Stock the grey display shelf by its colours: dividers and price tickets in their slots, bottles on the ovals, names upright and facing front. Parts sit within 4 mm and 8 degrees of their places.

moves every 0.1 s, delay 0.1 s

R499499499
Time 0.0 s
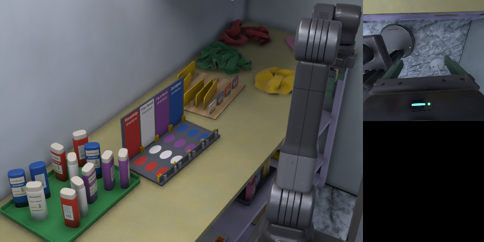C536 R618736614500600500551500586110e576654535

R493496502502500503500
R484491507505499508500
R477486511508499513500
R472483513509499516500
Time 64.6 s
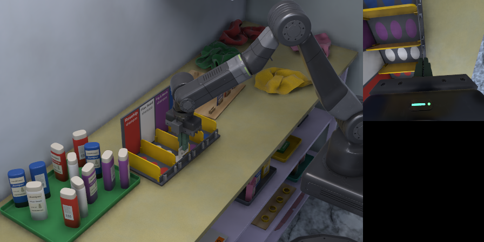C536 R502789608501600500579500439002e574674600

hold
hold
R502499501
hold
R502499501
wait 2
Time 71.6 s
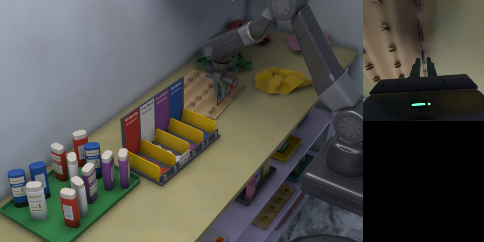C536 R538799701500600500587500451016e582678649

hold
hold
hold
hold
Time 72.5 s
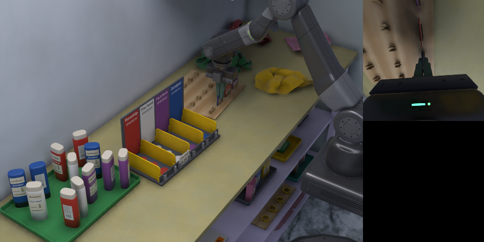C536 R538798701500600500587500451002e583677648

R499468493
R498463485
R495465473500502499500
R493473462500503499500
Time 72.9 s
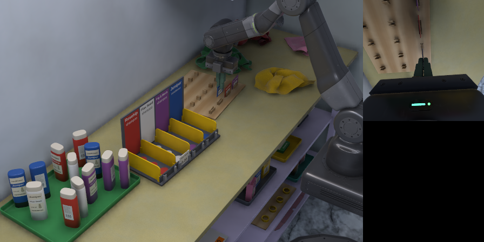C536 R537784694500600500586500450002e589670640

R492480455500503500500
R492486452500503500500
R492491451500503500500
R491494450499503500500
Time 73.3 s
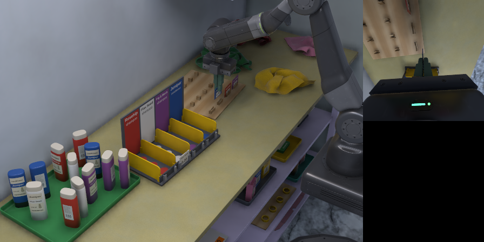C536 R533777674500600501584500446002e593664628

R491496450499504501500
R491499451499504501500
R491504451499503500500
R491509453500503500500
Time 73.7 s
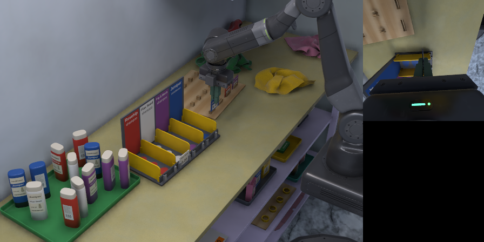C536 R529777652500600500581500441002e594662618

R492518462500503500500
R495525472
R498524485
R500518495
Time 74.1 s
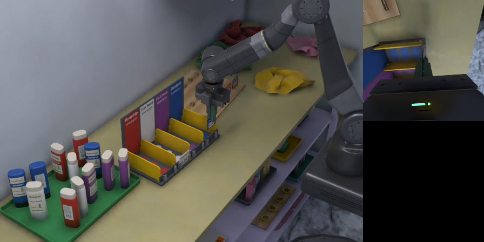C536 R526787639500600500579500439002e588664614

R501509500
hold
R501499500
hold
hold
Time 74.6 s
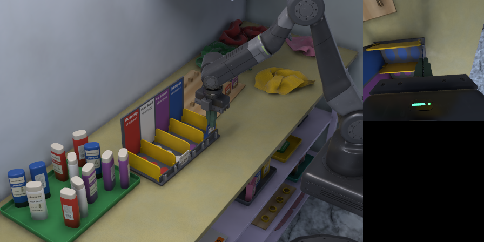C536 R526789639500600500579500439002e587665614

R501501500499501499500
R502504500498501498500
R501506501
R501507501
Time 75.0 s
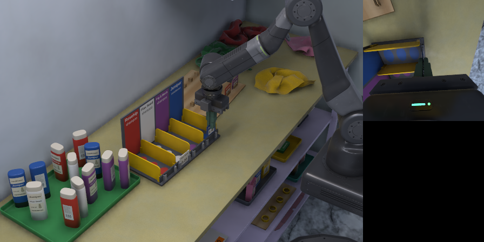C536 R526791639502600498579497438002e585666615

R501509500
R501512500
R501513500
R501512499
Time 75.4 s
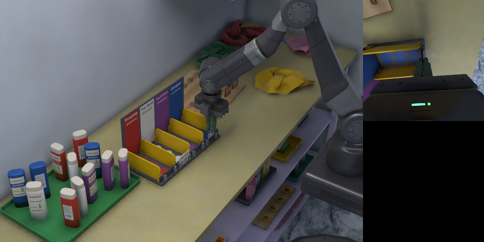C536 R526796639502600498579497438002e582668615

R501508499
R501504500
hold
R501500500
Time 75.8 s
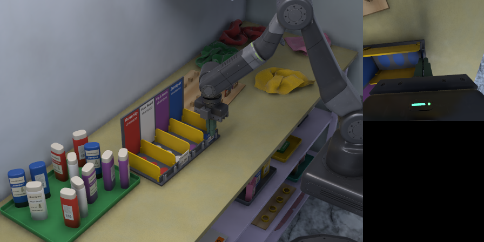C536 R526798639502600498579497438002e580670616

hold
hold
hold
hold
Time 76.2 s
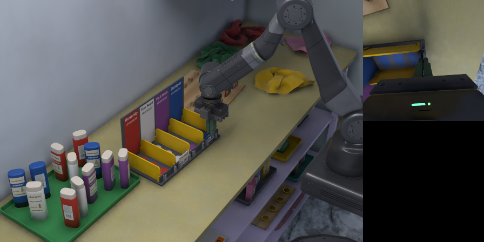C536 R526798639502600498579497438002e580670616

hold
R501500499500500500511
hold
hold
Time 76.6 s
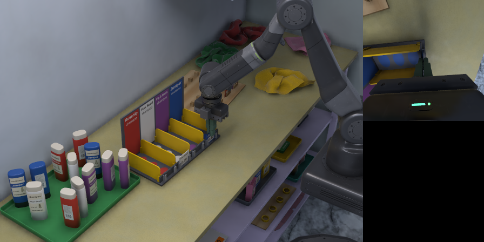C536 R526798639502600498579497438002e580670616

hold
hold
hold
R501493501
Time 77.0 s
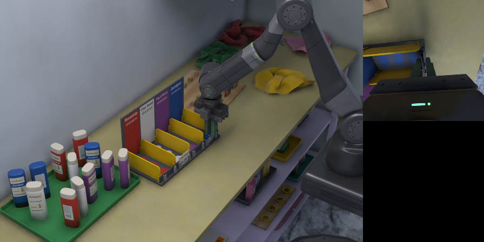C536 R526799639502600498579497438013e580670616

R501484501
R503475506500499500503
R507468515
R511469528500499500500
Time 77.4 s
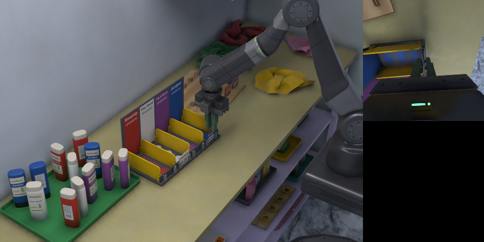C536 R527789642502600498579497439013e586666616

R515477539500498501500
R517485546
R517490548501498500500
R517494549501498500500
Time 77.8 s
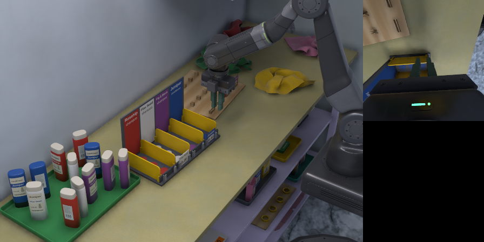C536 R533781661501600498581498441016e593663623

R518496549501498500500
R518496549501497500500
R517496549
R517497549501498500500
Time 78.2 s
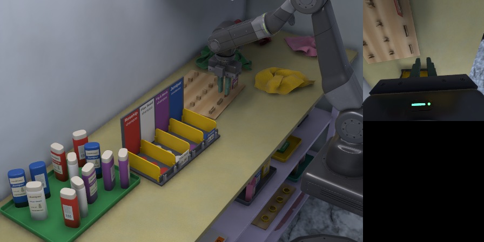C536 R541780683501600499583499444016e594665633

R517498549501498500500
R516500549501498500500
R515503549500498500500
R515505549500497501500
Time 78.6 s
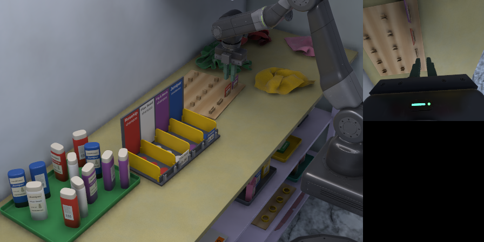C536 R548780705501600499585499447016e594669645

R516507549501497501500
R515511545
R513516541501499500500
R510518531501499500500
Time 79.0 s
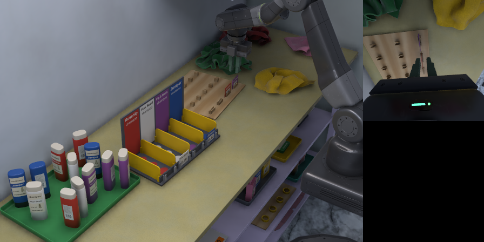C536 R554785726500600499586500450016e593677658

R506517516501499500500
R502511505
R500504500
R500500499
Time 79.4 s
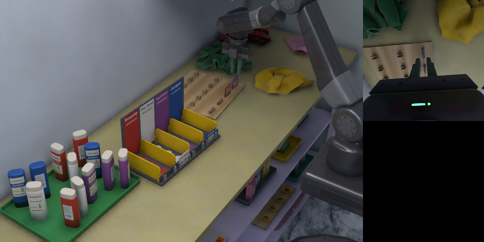C536 R555791731500600500587500450016e592680663

hold
hold
R500507499
R500515499
R501518499
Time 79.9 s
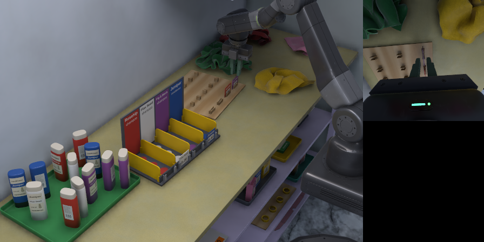C536 R555794731500600500587500450016e590682664

R501516499
R501511499
R500505499
hold
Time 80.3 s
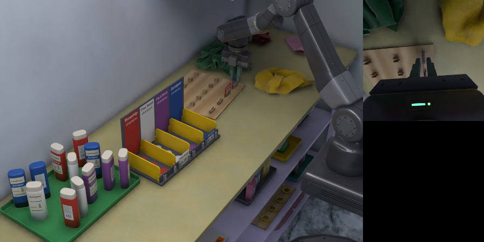C536 R555799731500600500587500450016e589684666

hold
R501499499500500500484
hold
hold
hold
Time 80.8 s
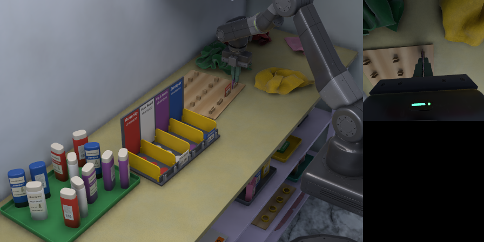C536 R555799731500600500587500450001e589684666

hold
hold
R500489499
R500477498
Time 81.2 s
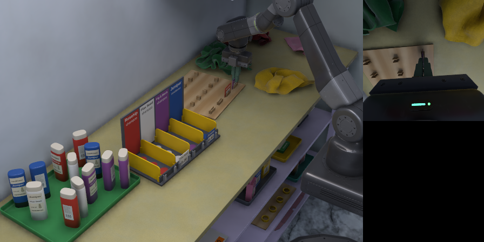C536 R555798731500600500587500450002e589683665

R498465493
R495459486
R489463473
R484473461
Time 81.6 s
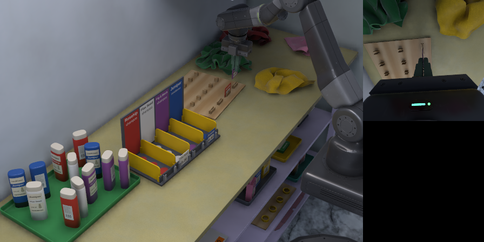C536 R553782725500600500587500450002e593675656

R481484453500501500500
R480491451500502500500
R480495450500502500500
R481496450499502500500
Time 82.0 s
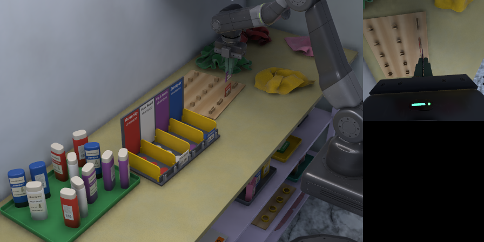C536 R544777704500600501586500448002e593669643

R482496449499502500500
R482497449500502500500
R482497449500503501500
R483497450
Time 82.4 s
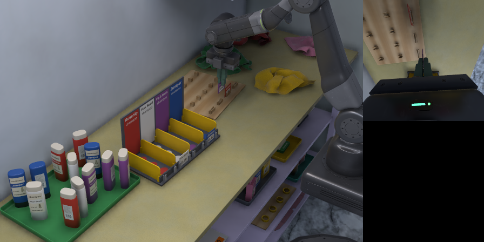C536 R535776681500600501584500445002e593665631

R483497450499502500500
R483497449499502500500
R482497450500502500500
R482498450500502500500
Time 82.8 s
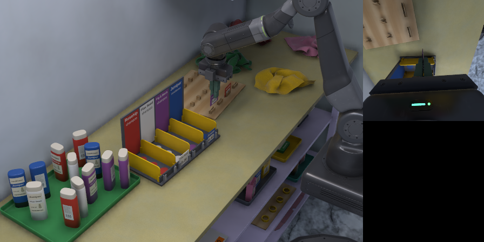C536 R528775659500600501582500443002e593663621

R482499450499502501500
R482499450499502501500
R482503451500502500500
R482509453500502500500
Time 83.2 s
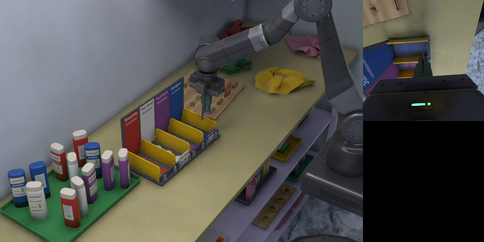C536 R520775640500600500580500440002e592663614

R485521462
R490529472499501501500
R495527485
R499519495
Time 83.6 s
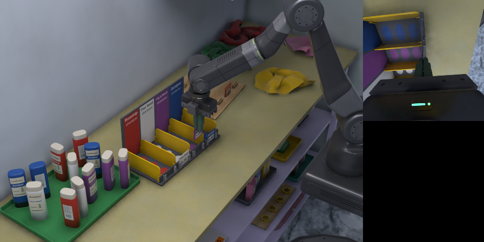C536 R514786624500600500579500439002e582668607

R501510499
R502503500500500500500
hold
hold
hold
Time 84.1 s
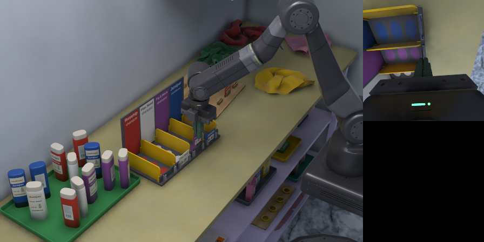C536 R514789624500600500579500439002e581669607

hold
R501499501
hold
R502499501
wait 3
R501501500
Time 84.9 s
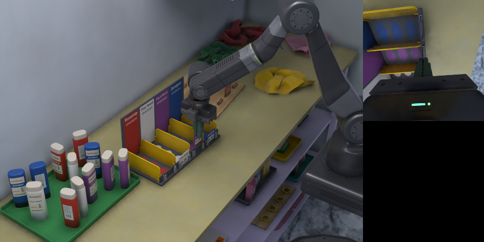C536 R514789624500600500579500439002e581668607

R501503500499500499500
R501506500
R501507500
R501509500
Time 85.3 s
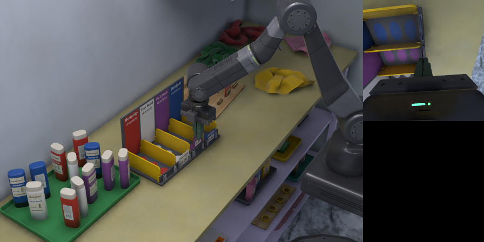C536 R514792624501600499579498439002e579670608

R501512500
R501513500
R501511500
R501508500
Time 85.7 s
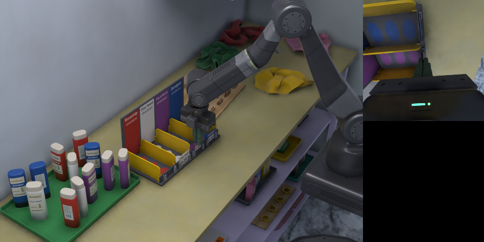C536 R514797624501600499579499439002e576672608

R501505500
hold
hold
hold
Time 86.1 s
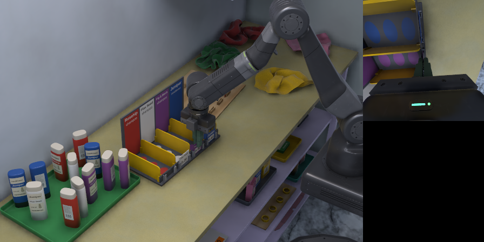C536 R514798624501600499579499439002e575673608

hold
R501500500500501500511
hold
R501500500500500500500
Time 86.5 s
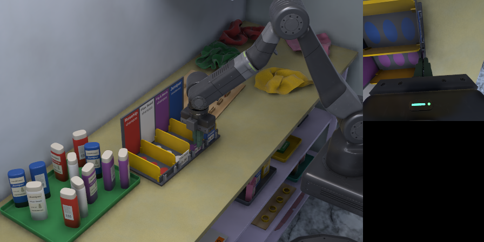C536 R514798624501600499579499438002e575673607

hold
hold
hold
R502493501
R502483501
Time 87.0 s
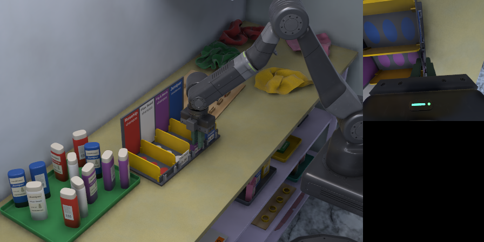C536 R514799624501600499579498438013e575672608

R503474506500500500503
R507468516
R511468529
R515475540500499500500
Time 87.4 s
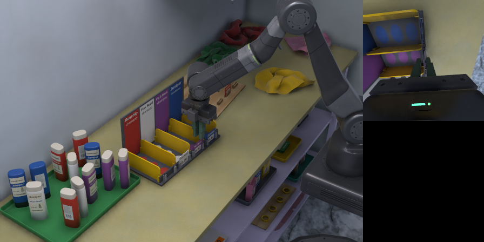C536 R516787629501600499579499438013e583667611

R518483546500498500500
R519488549500498500500
R519490549501497500500
R519493549501497500500
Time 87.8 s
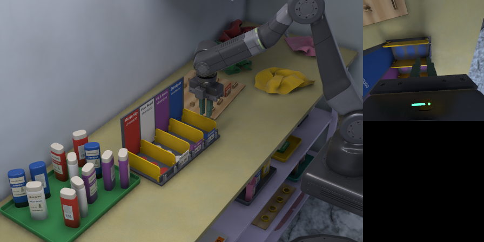C536 R523780649501600499580499441016e589665619

R520495549501498500500
R520498549500498500500
R520501549500497500500
R519503549501497500500
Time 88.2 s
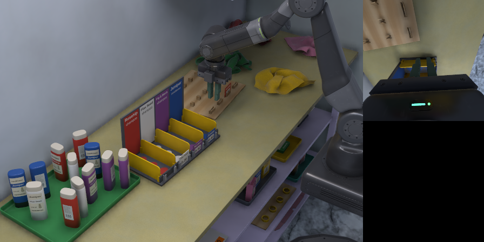C536 R531778671501600499583499444016e591665629

R518504549501498500500
R518503549501498501500
R518504549501498501500
R518506549501498500500
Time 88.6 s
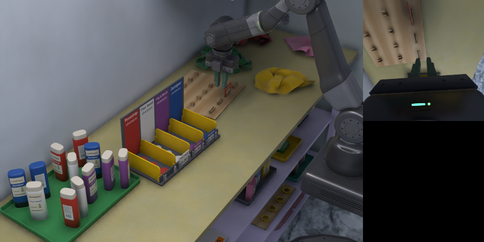C536 R539780693500600500585500447016e591669640

R517511547500497500500
R515516542
R512518531501499500500
R507517517
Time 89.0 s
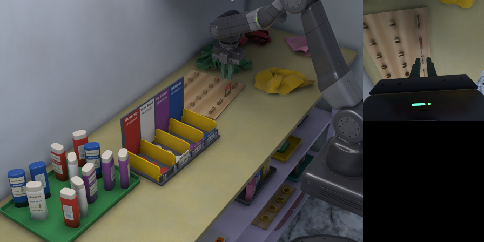C536 R546786713500600499586500450016e590675652

R502512506
hold
hold
hold
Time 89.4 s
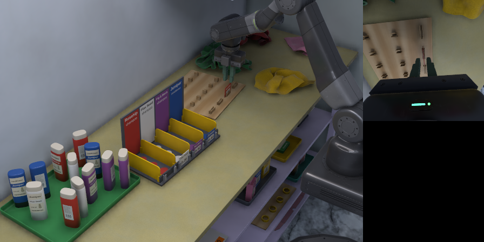C536 R547790716500600500587500450016e589677654

hold
hold
R500500498
hold
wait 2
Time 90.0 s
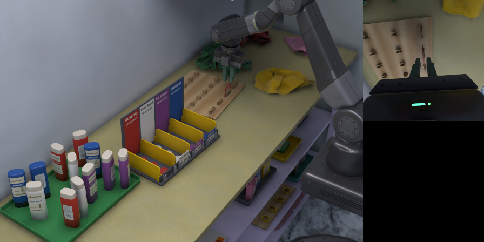C536 R547791716500600500587500450016e588677654

R500506499
R500514499
R501518499
R501517499
R501511499
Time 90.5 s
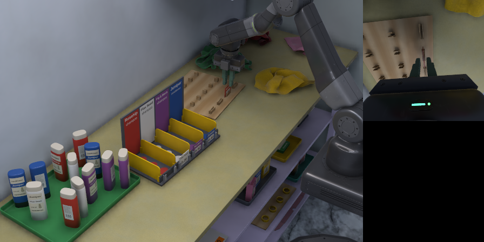C536 R547797716500600500587500450016e586680656

R501505499
hold
hold
R500499500500499500484
